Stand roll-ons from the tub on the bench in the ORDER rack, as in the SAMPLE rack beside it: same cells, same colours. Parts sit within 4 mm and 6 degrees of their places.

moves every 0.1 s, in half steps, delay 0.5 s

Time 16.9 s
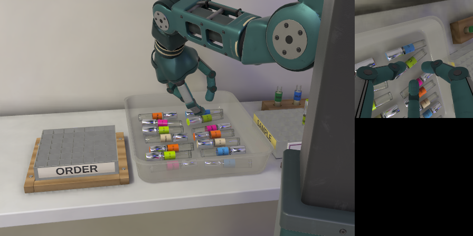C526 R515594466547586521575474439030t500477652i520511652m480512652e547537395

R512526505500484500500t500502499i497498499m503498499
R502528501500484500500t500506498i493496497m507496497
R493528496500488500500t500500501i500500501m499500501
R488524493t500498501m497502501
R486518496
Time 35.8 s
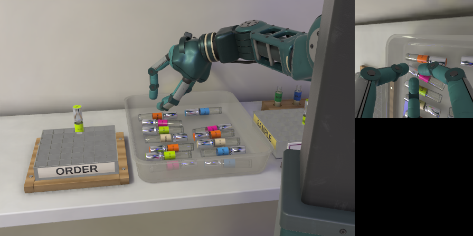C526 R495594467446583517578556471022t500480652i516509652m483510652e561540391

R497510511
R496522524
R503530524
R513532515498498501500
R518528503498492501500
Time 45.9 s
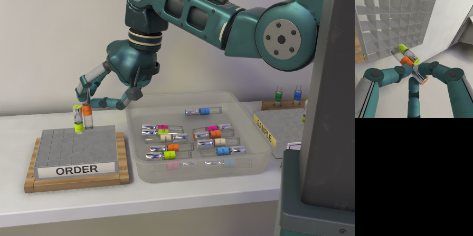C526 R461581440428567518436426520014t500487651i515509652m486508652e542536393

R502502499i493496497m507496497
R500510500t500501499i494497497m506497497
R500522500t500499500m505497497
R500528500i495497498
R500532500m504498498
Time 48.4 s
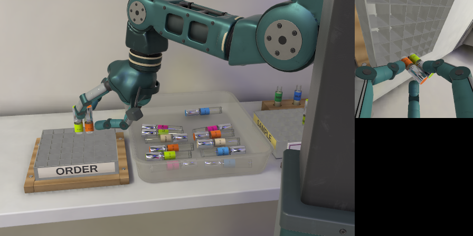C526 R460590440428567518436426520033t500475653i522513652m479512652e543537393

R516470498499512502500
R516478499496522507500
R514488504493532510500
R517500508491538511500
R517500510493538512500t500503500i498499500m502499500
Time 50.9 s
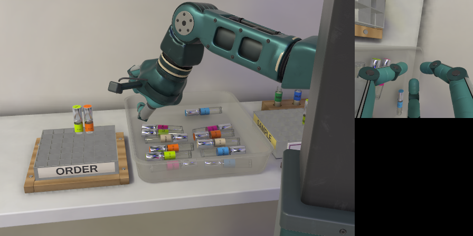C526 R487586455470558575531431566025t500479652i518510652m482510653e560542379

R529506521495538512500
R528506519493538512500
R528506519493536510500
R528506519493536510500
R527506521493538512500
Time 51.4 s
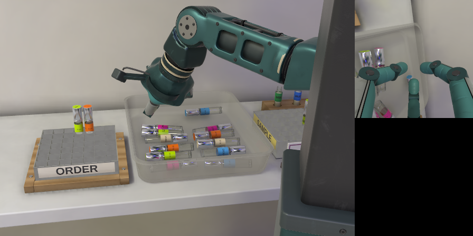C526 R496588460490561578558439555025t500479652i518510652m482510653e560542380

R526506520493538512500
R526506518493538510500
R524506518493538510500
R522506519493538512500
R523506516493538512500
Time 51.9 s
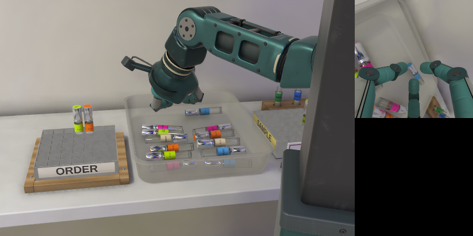C526 R503590465509566575578449535025t500479652i518510652m482510653e559541382

R521504515493538510500
R521506515493538510500
R516506514493536510500
R516506512493536512500
R512504511495536510500
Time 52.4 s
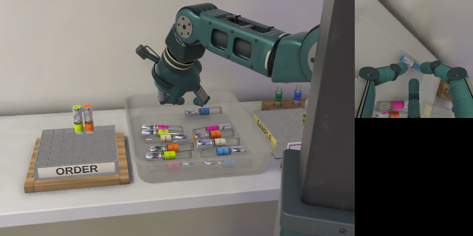C526 R510592469525572565590458512025t500479652i518510652m482510653e556541385

R510504507495534510500
R505502505494528508500
R503502503496522507500
hold
R500500500501504502500
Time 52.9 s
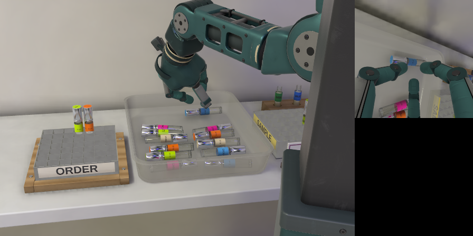C526 R515593472536579550593467484025t500479652i518510652m482510653e553540390

hold
R500500500500500500500
hold
R501502502
R499510511
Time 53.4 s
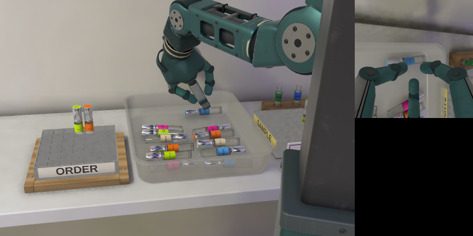C526 R516594473541583538589472464025t500479652i518510652m482510653e550538394

R495518520
R490526517500498500500
R486530510
R484528502
R484522496
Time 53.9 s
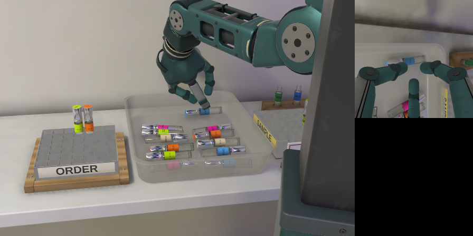C526 R516595474541583538589472464025t500479652i518510652m482510653e550538394

R490512493500510500500
R495506491500524500500
R499502490500532500500
R501500489500530500500
R501504489500524500500
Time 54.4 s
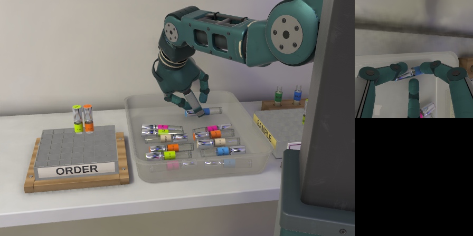C526 R513601476541583538589472465025t500479652i518510652m482510653e547536398

R502506493500516500500
hold
Rt500499501
hold
Rt500504501i497498501m504498500
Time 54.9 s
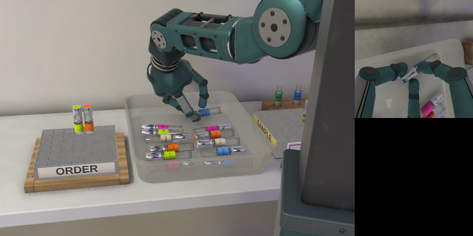C526 R513602474548583529580472447025t500479652i518510652m482510653e543535400

hold
Rt500505500i496498500m504497500
Rt500499500i495497500m500500499
Rt500502499i498499499m503499499
Rt500506497i493496496m507496496
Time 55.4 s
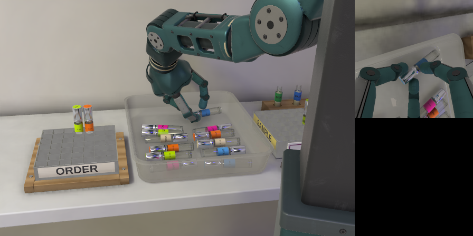C526 R512602473549583527577473443022t500482652i518510652m483510652e542534401

Rt500508497i492496496m509495496
hold
R501500498
R501488498i494497497
R502474499i495497498
R502462501i498499499m509494495
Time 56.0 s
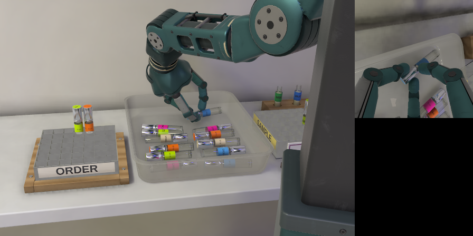C526 R513602473550583527577472443017t500484653i514508652m485509653e541534401

R500458500t500507497i497498499m510494495
R500460500t500505498i501500500m507495497
R500470500i499500500
Rt500507497m509494496
R500496500t500505498m507496497
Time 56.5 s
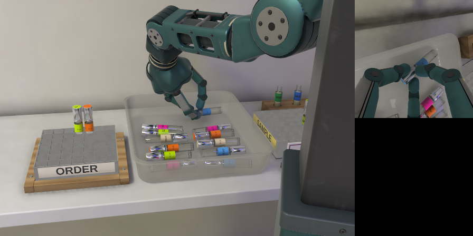C526 R513600473550583527577472443013t500484653i509505650m485509653e542534400

hold
hold
R496478499496500507500
R489458499492500515500
R479452498488500522500
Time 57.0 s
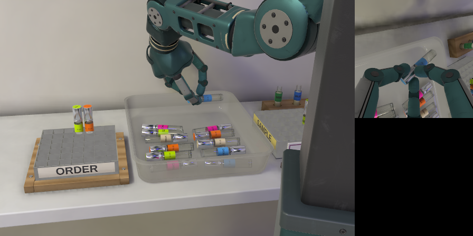C526 R513592473549583527578472443012t500484653i509505650m485509653e543535399

R467462495485498527500
R453468495484498532500
R445472495483498534500
R440476492483498534500
R438480488483498534500
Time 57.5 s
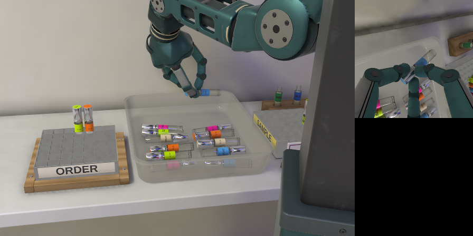C526 R510586472542588522580476445012t500484653i508505650m485509653e544535400

R439484484483498534500
R440486480481498535500
R445490474481498535500
R446490470483498536500
R452492464483498536500
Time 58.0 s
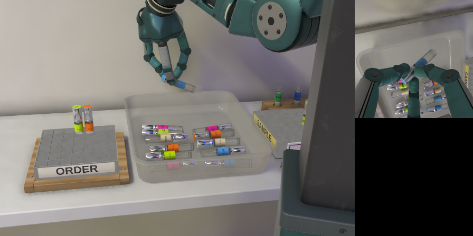C526 R496579470514599509585493449012t500484653i508505650m485509653e543533404

R456494461483498534500
R461496457483498534500t500506497m507495496
R464498454483498534500t500505498m507496497
R470500452481498535500
R474502453481498535500
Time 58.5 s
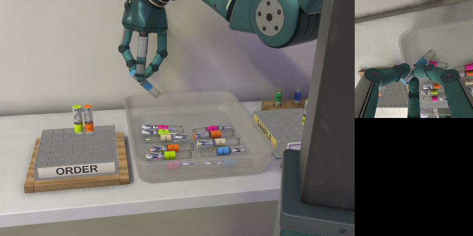C526 R480576463483598494586511450012t500484653i508505650m485509653e544533405

R479504456483498534500
R483508461485498534500
R487512470484498532500
R490516478485498527500
R492516488488498522500
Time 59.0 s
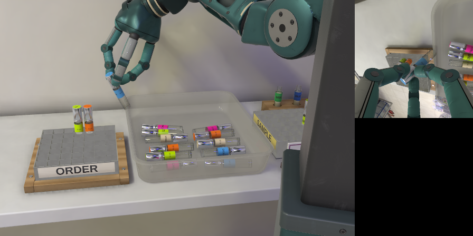C526 R471575452458589480582527449012t500484653i508505650m485509653e547535401

R496516495492500517500
R500510500496500509500
R500504500
Rt500507497i499500499m508495496
Ri498499498m509494495
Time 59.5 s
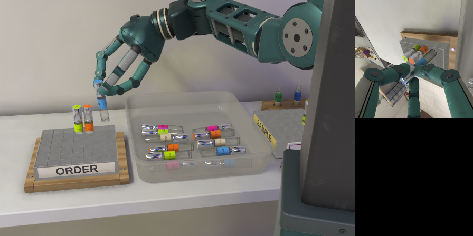C526 R467577444437571468573540445012t500484653i508505650m485509653e552538397

R499500498t500508496i498499499
R496500495t500507497i499500500m509495496
R495502491i500500501m508495496
R495504491t500506497
R496506495i501501500m507495496
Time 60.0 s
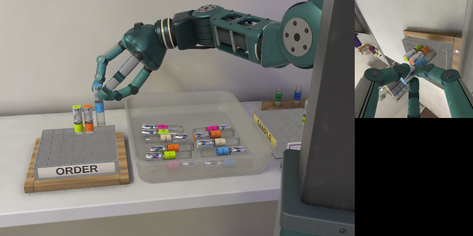C526 R467579443433566466571543444012t500484653i508505650m485509653e552538397

hold
R500502500
hold
Rt500504499i502501502m505497498
hold
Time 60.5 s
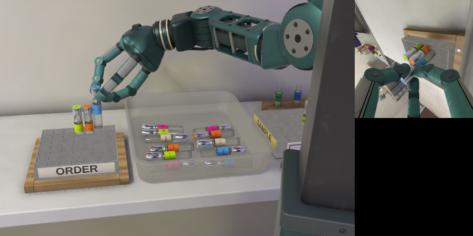C526 R466579442433566466571543444012t500484653i508505650m485509653e552538397

R500502500t500504498i501501501
R500504500
R500504500
R500506500
R500506500t500505498m506496497
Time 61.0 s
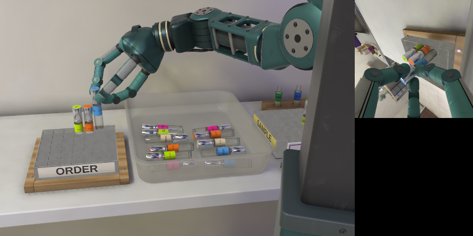C526 R466580442433566466571543444014t500484653i510506651m485509653e552538397

R500508500500500500500i499499499m507496497
Rt500506498i498499499m507496497
Rt500507497i497498498m507495496
Rm508495496
Rt500507497i497499499m508495496
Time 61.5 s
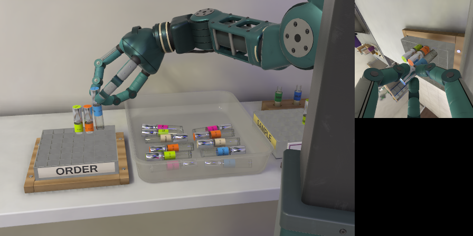C526 R466581442433566466571543444014t500484652i510506651m485509653e552538397

Rm508495496
R500500500m508495496
R500498500
R500494500
R500492500
R499494498
hold
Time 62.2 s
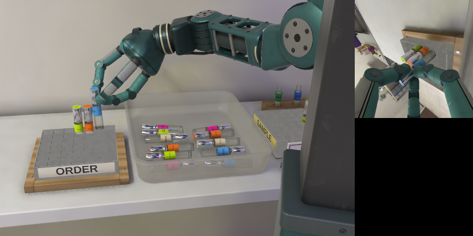C526 R466581442433566466571543444010t500485652i507504649m486508652e552538397

hold
hold
R501506502
R501508502
R501506502
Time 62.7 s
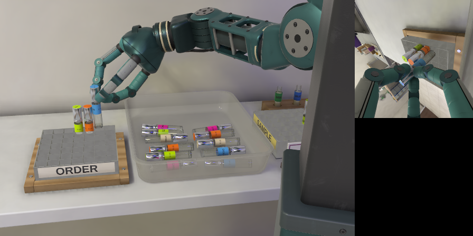C526 R466580442433566466571543444009t500485652i507504649m486508652e552538397

hold
hold
hold
R500502500
R500504500t500506497i501500500m506495497
R500506500m506495497
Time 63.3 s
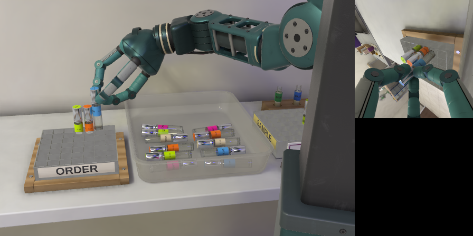C526 R466581442433566466571543444009t500485652i507504649m486508652e552538397

R500508500i500500499m507495496
Rt500507497m507494496
Rm507494496
R498506501m507494496
Rm507494496
Ri500500501m507494497
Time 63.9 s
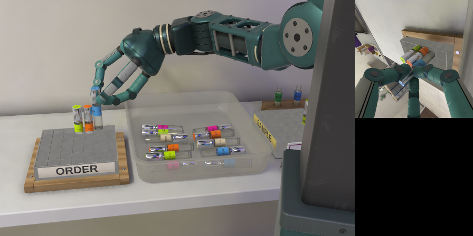C526 R466581442433566466571543444010t500485652i507504649m486508652e552538397

Rm507494497
R500504500m507494496
R500500500m507494496
R500498500m507494496
R499496498m507494496
R498496499t500504498i502501501m505496498
Rt500503499i504502502m503497499
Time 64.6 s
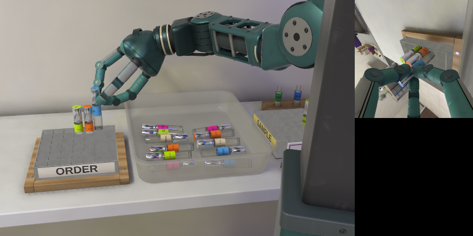C526 R466581442433566466571543444009t500485652i507504649m486508652e552537398

Rm504497499
Rm504497498
R501500502m504497497
hold
hold
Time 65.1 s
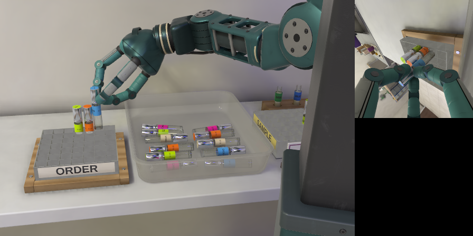C526 R466581442433566466571543444011t500485652i508505650m485508653e552538397

R502500499
R504500499
R504502499
R502504499
R500506500
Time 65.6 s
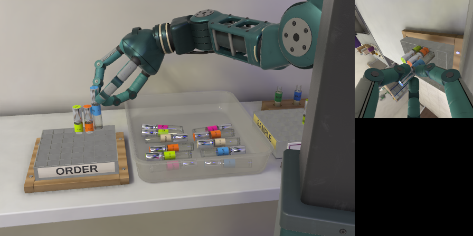C526 R466581442433566466571543444012t500485652i510506651m485508652e552538397

hold
R500506500
R502508499
Rt500505498i499499499m505496498
R500502500i498499499m505497498
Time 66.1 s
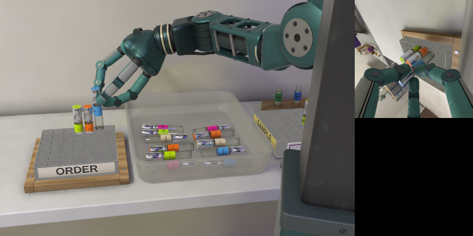C526 R466581442433566466571543444012t500485652i510506651m485508652e552538397

Rt500503499i497498499m504498499
Rt500499502i502501503m497502503
Rt500501502i500500503m499501503
R505492503t500502501i499499502m500500502
R508486506t500505500i496498500m503498500
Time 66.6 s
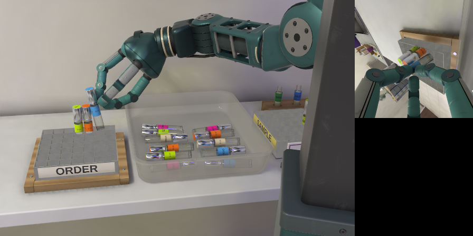C526 R466583442433566466571543444005t500489651i509505650m490506650e552538397

R510484507t500505500i495497500m504497500
R508488506m504498500
R505494503m504497500
Rt500505497i493496496m505497497
Rt500513493i483490489m514492490
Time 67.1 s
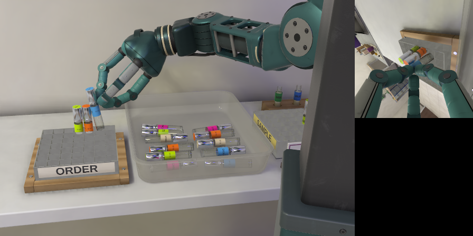C526 R467581443433566466571543444004t500491652i509505653m490506652e552538397

R500500500t500514492i482490488m516491489
Rt500504496i492496493m506497494
Rt500489499i508505498m492505499
Rt500481500i516509500m484509501
Ri516509501
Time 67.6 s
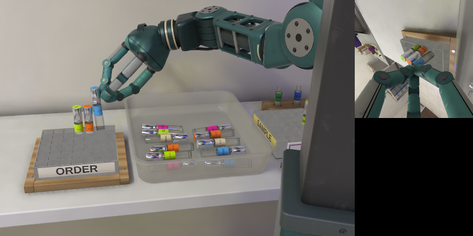C526 R468579444433566466571543444000t500493653i506504654m493504652e553538397

Rt500490501
hold
Rt500499500
R498500501499500498500
R496498499496498495500
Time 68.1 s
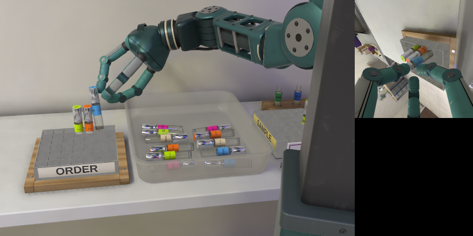C526 R468579444433566466571543444027t500477652i518510652m481511652e553538397

R493496498495496491500
R491494498492492488500
R491496498491492484500
R491498498491492484500
R491500496492494488500
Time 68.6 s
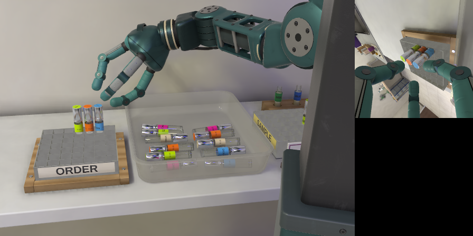C526 R468579444434567465572541444036t500474653i523513653m478513653e552537398

R491502496
R492504494
hold
hold
Rt500501500i499499500m502499500
